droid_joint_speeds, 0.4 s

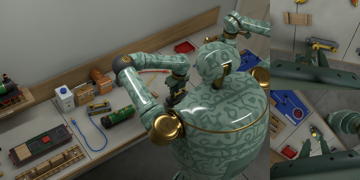R joints 122 79 -96 128 -120 126 -58, 357 -347 178, -1 0 -100, -89 45 1, 30. L joints 115 4 -104 114 121 -88 135, 347 -37 86, 8 0 -100, 2 -100 0, 19. Torso joints 298. Base. Camera -502 758 1380, 55 -37 -75, -53 -85 2

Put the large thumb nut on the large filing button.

[0.00, 0.00, 0.00, -0.01, 0.00, 0.00, -0.01, 0.73, -0.04, -0.01, -0.02, -0.01, -0.04, 0.02, 0.00, 1.00, 0.000, 0.000, 0.000, 0.000]
